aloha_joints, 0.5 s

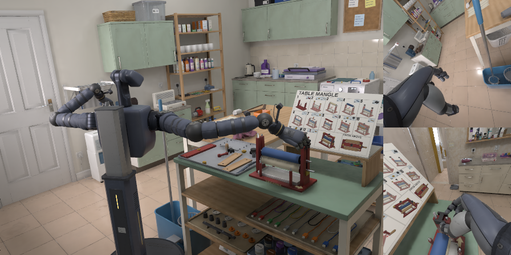R joints 89 136 -82 60 84 -42 61, -34 -937 215, 59 -37 -72, -52 -85 1, 14, tips 15 27 124, 15 67 125, 7 45 63, -10 43 56, -22 41 51. L joints 74 83 -36 128 86 -94 42, 410 345 271, 0 1 -100, -100 0 0, 75, tips 15 -2 125, 24 -92 125, 6 -92 126, -10 -40 66, -21 -40 59. Torso joints 663. Base. Camera -1457 -895 701, 91 31 -26, 30 -95 -8
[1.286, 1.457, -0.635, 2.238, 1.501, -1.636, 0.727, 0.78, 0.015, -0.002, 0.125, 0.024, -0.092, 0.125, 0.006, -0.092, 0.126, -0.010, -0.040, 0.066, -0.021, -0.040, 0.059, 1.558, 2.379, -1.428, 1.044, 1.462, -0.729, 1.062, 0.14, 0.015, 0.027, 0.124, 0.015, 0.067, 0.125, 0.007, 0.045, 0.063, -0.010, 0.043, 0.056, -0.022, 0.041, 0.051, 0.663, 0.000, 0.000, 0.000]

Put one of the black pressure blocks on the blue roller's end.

[1.285, 1.458, -0.636, 2.238, 1.501, -1.634, 0.726, 0.78, 0.015, -0.002, 0.125, 0.024, -0.092, 0.125, 0.006, -0.092, 0.126, -0.010, -0.040, 0.066, -0.021, -0.040, 0.059, 1.627, 2.387, -1.512, 1.058, 1.427, -0.673, 1.075, 0.00, 0.016, 0.044, 0.119, 0.017, 0.051, 0.120, 0.007, 0.045, 0.063, -0.010, 0.043, 0.055, -0.021, 0.041, 0.051, 0.663, 0.000, 0.000, 0.000]
